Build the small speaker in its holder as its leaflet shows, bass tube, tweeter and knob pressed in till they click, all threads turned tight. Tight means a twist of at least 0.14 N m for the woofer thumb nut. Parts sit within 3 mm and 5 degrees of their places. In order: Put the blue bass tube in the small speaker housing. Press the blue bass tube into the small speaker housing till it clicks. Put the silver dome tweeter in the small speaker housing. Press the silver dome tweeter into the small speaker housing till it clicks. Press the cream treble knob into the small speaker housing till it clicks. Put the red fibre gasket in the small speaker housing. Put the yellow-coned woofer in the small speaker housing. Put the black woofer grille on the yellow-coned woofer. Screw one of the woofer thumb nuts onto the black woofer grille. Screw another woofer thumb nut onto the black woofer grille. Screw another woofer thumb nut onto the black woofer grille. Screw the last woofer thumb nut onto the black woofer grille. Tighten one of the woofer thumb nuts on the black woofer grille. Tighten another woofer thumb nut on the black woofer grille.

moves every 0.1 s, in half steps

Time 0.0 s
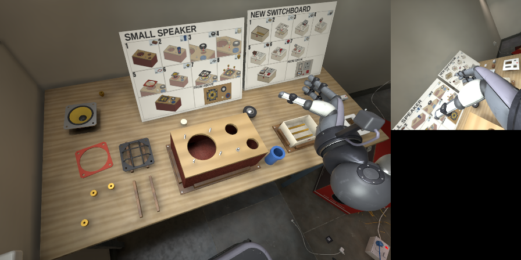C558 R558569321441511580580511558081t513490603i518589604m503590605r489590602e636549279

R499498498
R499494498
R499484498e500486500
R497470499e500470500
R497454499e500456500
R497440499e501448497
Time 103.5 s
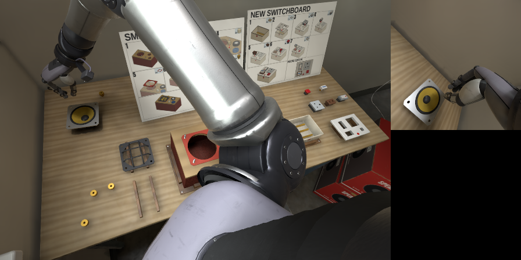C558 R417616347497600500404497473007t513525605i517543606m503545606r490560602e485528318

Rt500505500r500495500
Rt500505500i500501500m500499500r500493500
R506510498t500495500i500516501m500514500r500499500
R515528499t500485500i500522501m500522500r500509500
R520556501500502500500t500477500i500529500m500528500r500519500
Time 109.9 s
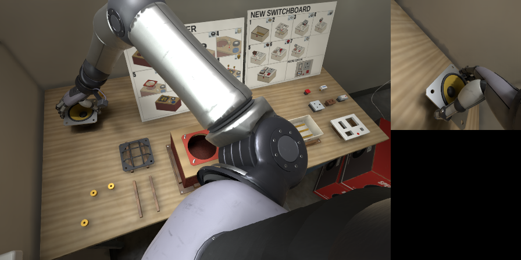C558 R419641347497600499403497475081t514489602i518596599m503596601r489595599e483544327

R501408497502498499500
R501382496500496500500e505424460
R502366495499494498500t497525503m501493501
R505358492499492498500
R516358486499492498500
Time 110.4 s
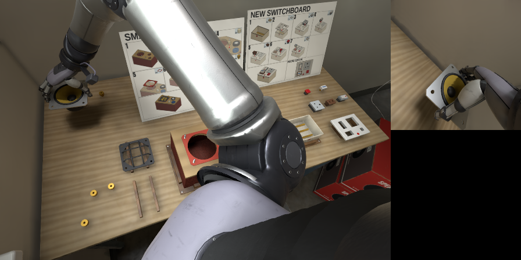C558 R419617347498600499404498472081t513489602i518596599m504596601r490596599e485529320

R536370470500492500500
R559388451500492500500e555410448
R581418430499492498500e566414448
R596448418499492498500e574422452
R604472411497492499500e579432460
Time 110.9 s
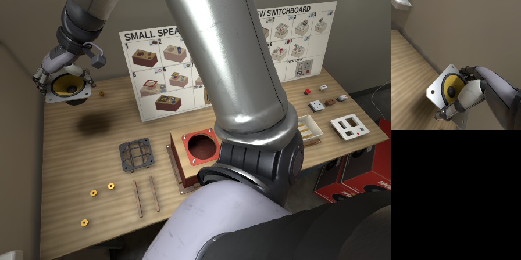C558 R433599336498600499406498467081t512489602i518596599m504596601r490596599e497511310

R602488412497492499500e579444467
R589494423499492498500t500525503r500493502e569458475
R568498437e554470480
R542498459e534484488
Re516492492
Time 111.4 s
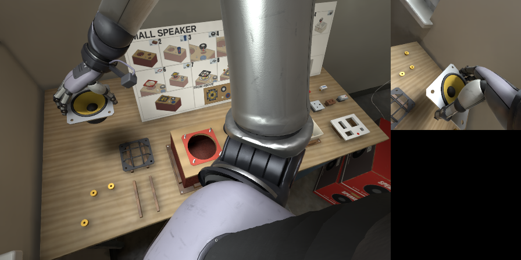C558 R448598323499600498407498463081t513489602i518596599m504596601r489595599e510502305

R507498491
hold
hold
hold
B497499500
B490495500
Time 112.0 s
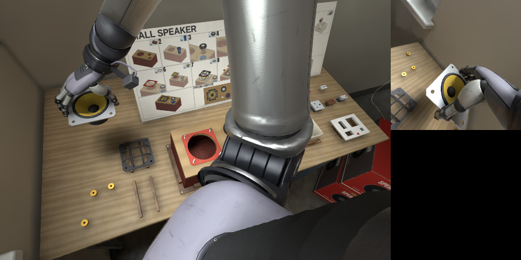C558 R449598323499600498407499463081t513489602i518596599m504596601r489596599e512502305

B479489500
B468484500
B459480500
B452476499
B446473499
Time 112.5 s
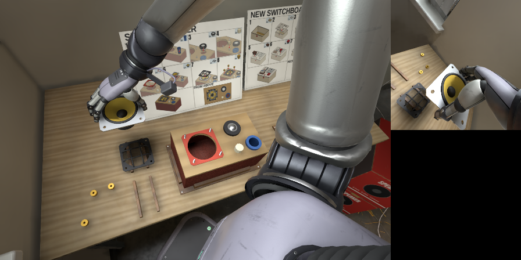C558 R469598320499600498407499463081t513489602i518596599m504596601r489596599e532502302

B443472500
B442472500
B444472499
B448474499
B454477500
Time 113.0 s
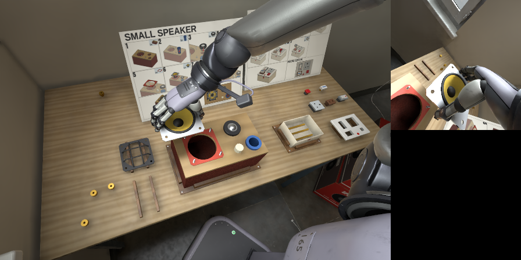C558 R504598316499600498407498463081t513489602i518596599m504596601r489596599e566502297

B462481500
B471486500
R493498498500500500500 B482492500
Ri500487504m500493502 B493497500
hold
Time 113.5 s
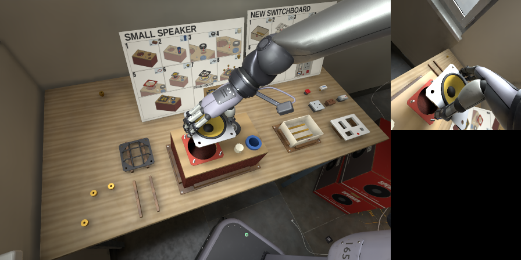C558 R519598313499600498407498463081t513489602i518596599m504596601r489596599e580502295

hold
hold
hold
hold
hold
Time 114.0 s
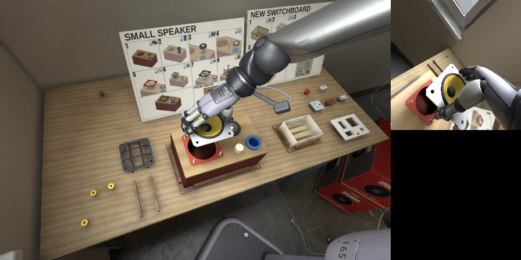C558 R518598313499600498407498463081t513489602i518597599m503596601r489596599e580502295

hold
R499512498
R501530497
R503550497
R503560497
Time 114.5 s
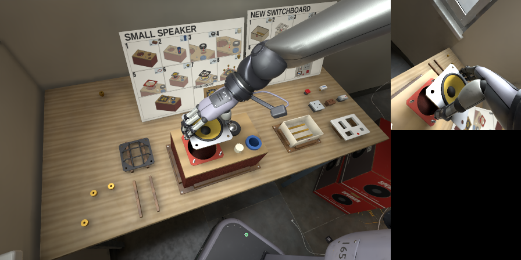C558 R518603313499600498407498463081t513489602i518597599m503596601r489596599e580504299

R503558497498500501500
R502548495e494530547
R501528496e496520529
R501512496e497510514
Re499502504
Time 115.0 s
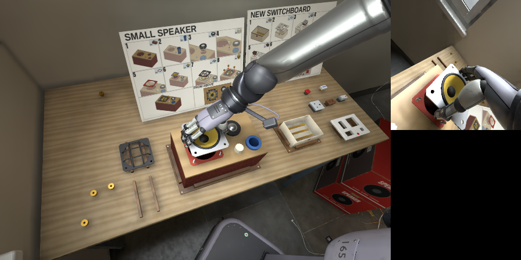C558 R518612313499600497407498463081t513489602i518597599m503596601r489596599e579509308

Rt499524503i499487504r501492503
hold
hold
hold
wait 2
R503516501503500501500
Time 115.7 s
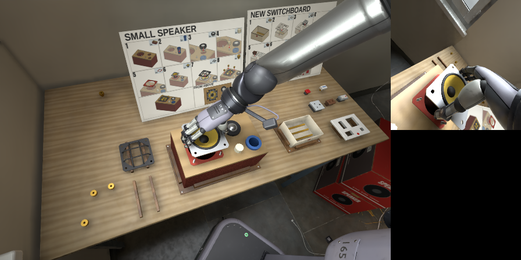C558 R518612313499600497407498463081t513489602i517597599m503596601r489595599e579509308

R503534503
R503548503503500501500
R503548501503500501500e505542549
R502534499e504532535
Re502518518
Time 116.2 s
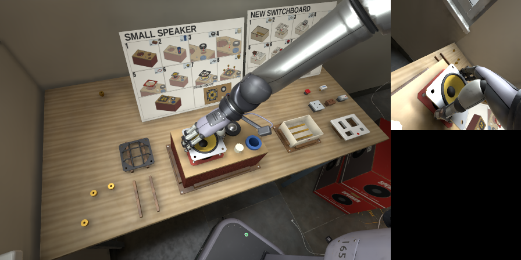C558 R518621314498600498407497463081t513489602i517597599m503596601r489595599e580516317

hold
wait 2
Rt497524503i501487504m500493501r501491503
hold
hold
R499498496
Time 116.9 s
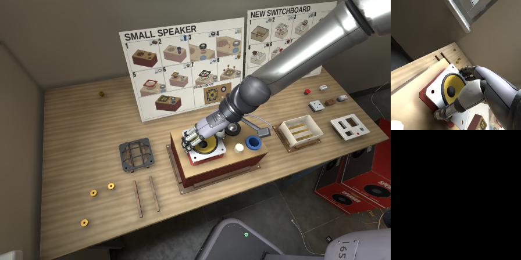C558 R518622314498600498407497463081t513489602i518596599m503596601r490595600e580517318

R499502496
R499506496
R499508498
R499508498501500502500
R499508498
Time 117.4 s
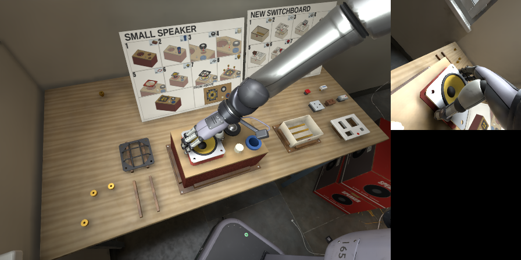C558 R518624314498600498407497463081t513489602i518596599m503595601r490595600e580518320

R501508497
R501508496
R501508496
R499508496
R501506497
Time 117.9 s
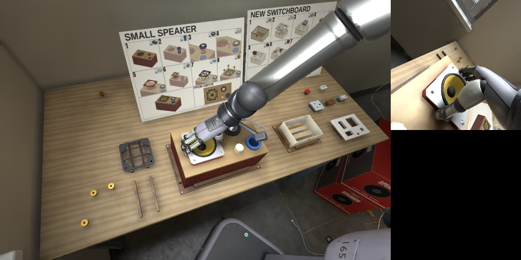C558 R518626314497600498407497463081t513488602i518596600m503595601r490595600e581521323

hold
R501496497t499525503r500491503
hold
R499496498
hold
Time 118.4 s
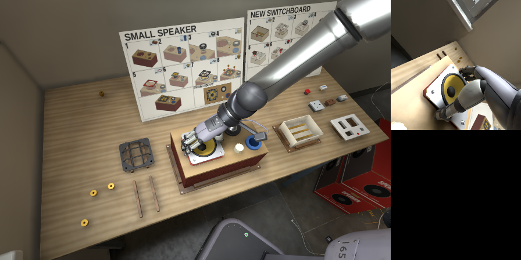C558 R518626314498600498407497463081t513488602i518596599m503595601r489595600e581521323

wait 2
Rt499521503i499489504m500494501
Rt499516503i499492503m500496501r501492502
Rt499512502i500494502m500497500r501493502
Rt498509502i500495502m501498500
Rt498507501i500496502
Rt498506501m500499500r500494502
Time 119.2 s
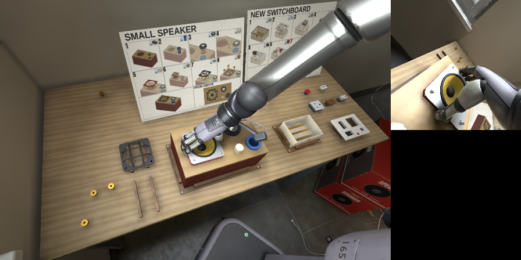C558 R518626314497600498407497463081t513487601i517596600m504596601r489594600e581521323

Rt498506501i500497501
Rt500508502i500496502m500498501r500499500
Rt501507502r500502500
R499498498t501503501i500500501m500500501
Rt501502501
Rt501503501i500499500m500499501r500499500
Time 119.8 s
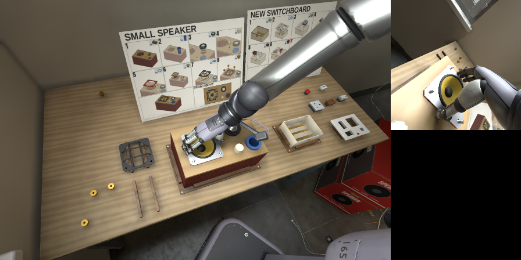C558 R518626314497600498407497463081t512489602i517593602m503595602r489592601e581521323

Rt501504501r500498501
R497502497m500498501
Rt500501501i500501500m500500499r500501499
R497502497t501494498i501506497m500504497r500507496
Rt502489495i501509495m500508496r500511493
R499500498t501489494i500509495m500508496
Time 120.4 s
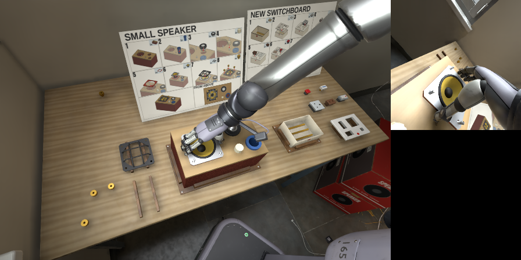C558 R518626314497600498407497463081t513484601i518597599m503598600r489597598e581521323

Rt499492495r500506496
hold
hold
hold
R499484498
R499462498
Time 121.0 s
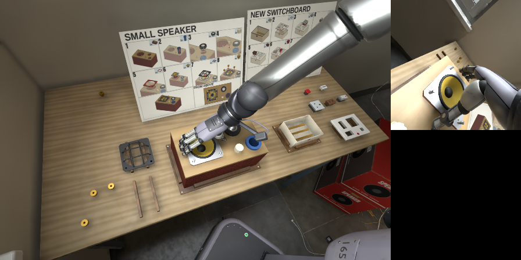C558 R518625314497600498407497463081t512477596i517602596m503603597r489603594e581521323

R499446496
R499440496
R501452497
hold
hold
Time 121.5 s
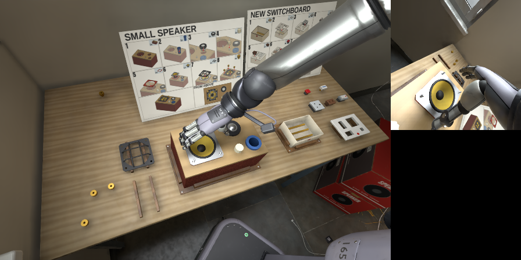C558 R518616314497600499407497463081t512476596i517602596m503603597r489603594e581512314

R499496498
hold
hold
hold
Rt500502502i499498502m500491502r500497501
Rt500506504i497493505m500464500r500477505
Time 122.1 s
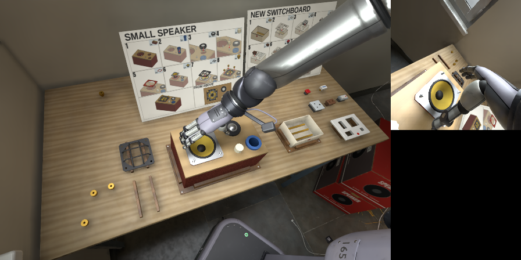C558 R518616314497600498407497463081t512477597i517602597m503597599r489600595e581512313

Rt501510506i496489506m501442481r501442491
Rt501510505i496489505m502448469r502438467
Rt501508504i498493503m503471468r502459458
Rt500504502r501486473
Rr501498491
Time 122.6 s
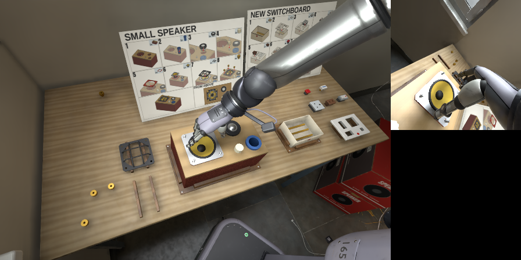C558 R518616314497600498407497463062t513489603i513590603m505537565r491533559e581512313

Rm500499496r500500495
R495494498t500506502i500494502m500500498
R482480498t500512502i500488502
R460466502t500512501i500489501
R427464505t500511500i500489500e438490446
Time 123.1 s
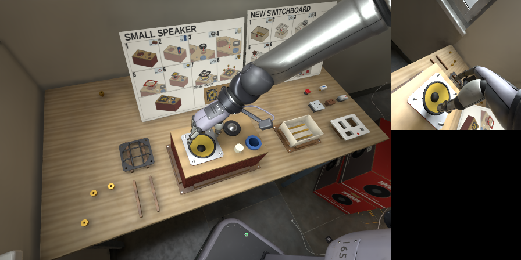C558 R515612314497600498407497463044t513501605i513577606m505537563r491534555e579511311

R400470507501500497500t500509499i500490499
R379482508t500508500i500495500
R369490510i500495500
R367496510502502499500i500497500
R369502510t500498500i500499500
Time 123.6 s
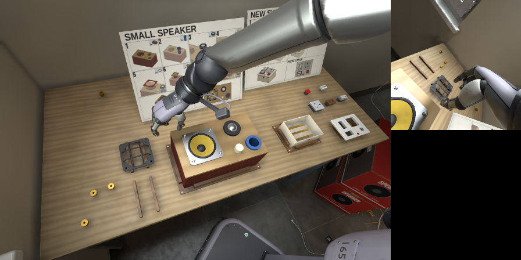C558 R490609317499600499407499464030t513510605i513568605m505537563r491534555e560515301

R371516509t500500499i500498500
R379536506500504500500t500505500i500493500m500500499r500500499e414590485
R396566506t499500500i500499500m499500500r501500500e424602496
R419590504t499500500i500502500r500500501e436608504
R448608504503502501500t500499500r500500501
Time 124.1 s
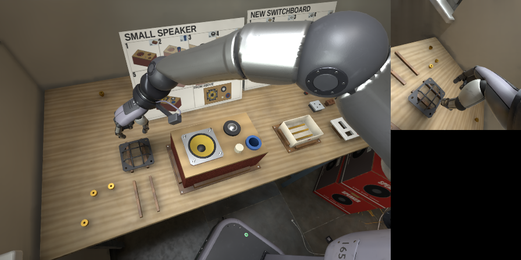C558 R468620318500600499406500465029t512510605i513567605m505537562r492534555e543533298

R474610503503502501500
R490598502m501500500
R498574501
R500544500
R502520499
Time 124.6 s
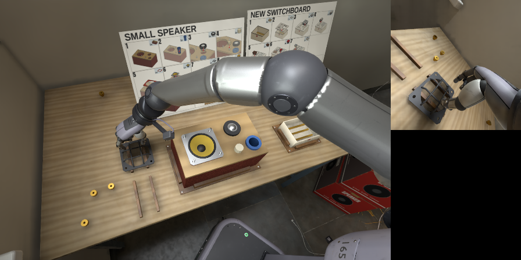C558 R466637318500600500406500465029t513510605i513568605m506537562r492534556e539548301

hold
hold
hold
hold
hold
R502498499
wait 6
R499514498500502500500
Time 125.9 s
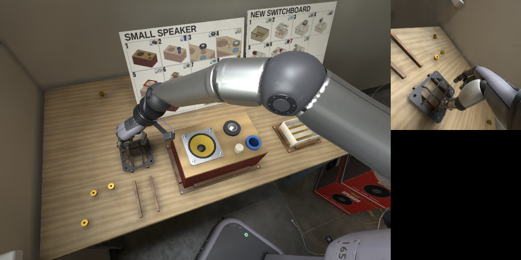C558 R466638319500600500406500466029t513510605i513568605m506537562r492534556e539549302

R499532496
R498548494
R499552496502502499500
R499546496
R499534498
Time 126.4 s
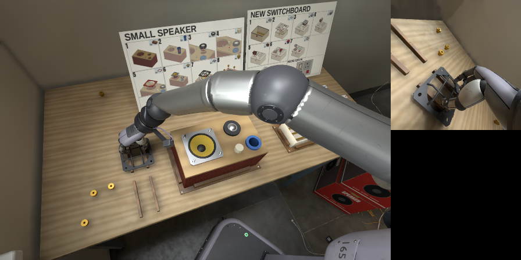C558 R465647318500600500406500467029t513510605i513568605m506537562r492534556e538556302

R501520497
R501510497500500500500
hold
hold
hold
Rt500504500i500496500
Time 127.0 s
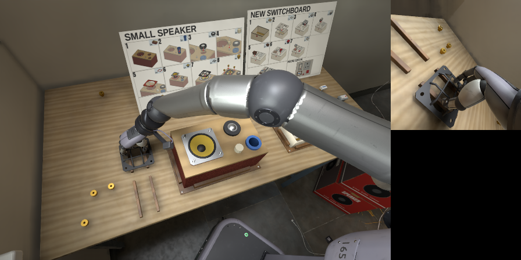C558 R465649318500600500406500467029t513510605i513568605m506537562r492534556e538558303

Rt500505500i500495500
Rt500505500i500495500
Rt500504500i500495500
Rt500504500i500495500
Rt499500500i500499500
Rt500502500i500498500m500500499r500500499
Rr500500498
Rt500504499i500497499m500500498
hold
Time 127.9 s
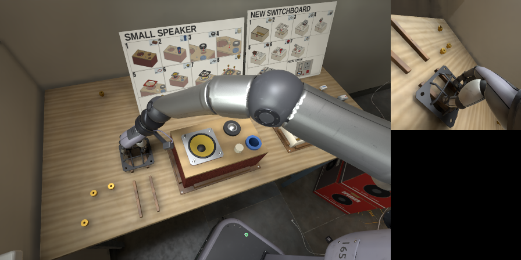C558 R465649318500600500406500467021t513515605i512562606m506537561r492534554e538558303

hold
Ri500497500
hold
R499492498
R499486498
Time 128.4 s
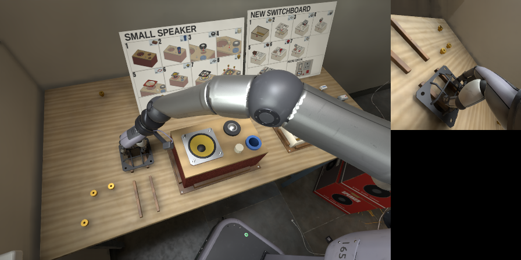C558 R465649318500600500406500467021t513516604i512562605m506537560r492534554e538558303

R501478497
R502474499
R502462499
R502450499
R501426497
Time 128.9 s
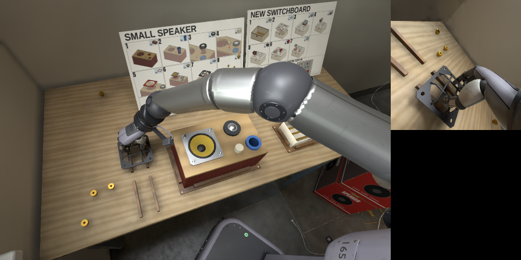C558 R465643319500600500406500467021t513516604i512562605m506537560r492534554e538553302

R501400497e508426476
R509380497
R524370496
R549378495
R578396493
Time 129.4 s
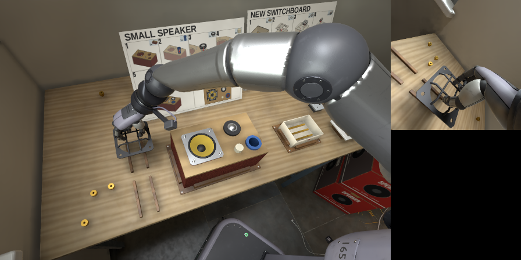C558 R468620318500600500406500467021t513516604i512562605m506537560r492534554e542535298

R604424492e572394493
R624454491e581406506
R634476489e589420516
R640490487e595432527
R640500487e597446533
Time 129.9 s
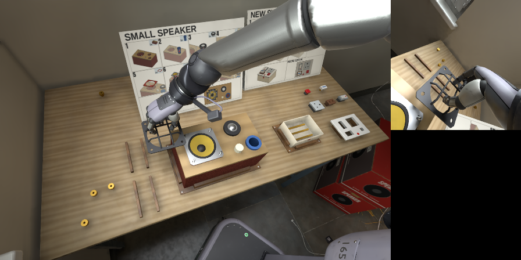C558 R492610317500600500405500467021t513516604i512562605m506537560r492534554e559515300

R638506486e599456536
R621514488e587472539
R594522489
R563524492
hold
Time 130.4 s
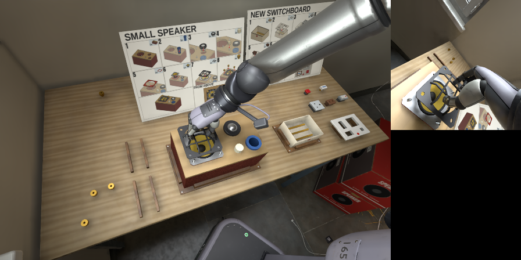C558 R515613316500600500406500467021t513516604i512562605m506537560r492534554e576510308

hold
hold
hold
R501500497
hold
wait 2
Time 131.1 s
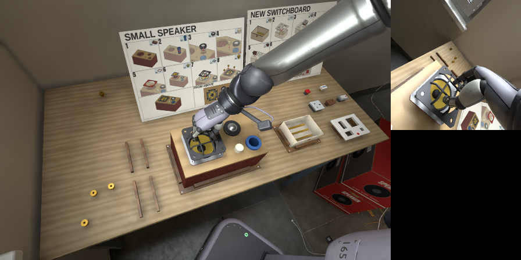C558 R517614315500600500406500467021t513516604i512562605m506537560r492534554e577510309

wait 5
R497500499
hold
hold
hold
hold
R501502497
R501506497
R501508497501498502500
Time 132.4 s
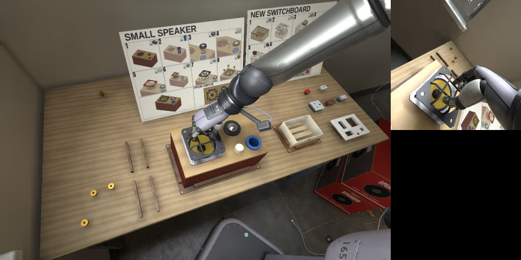C558 R517615316500600500406500467021t513516604i512562605m506537560r492534554e577511310

R501510497
R501510497
R501512497
R501512497
R501512497
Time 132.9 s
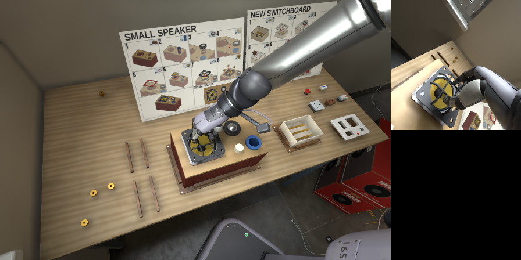C558 R517617315499600500406500466021t513516604i512562605m506537560r492534554e578513313

R499512498
R499512498
R499512498
R499512498
R499512498
